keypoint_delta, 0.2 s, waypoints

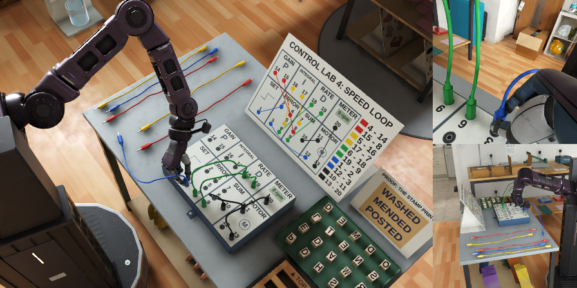R -78 1087 569, 34 87 -37, -66 -6 -75, 0, tips 14 33 104, 13 51 106, 6 37 54, -8 36 48, -18 35 43. Base. Camera 1170, 1 85 53, 100 -1 0

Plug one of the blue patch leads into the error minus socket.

R504509502497501501497501501t505536477i509462475m500500499r500500500l500500500 B500500500
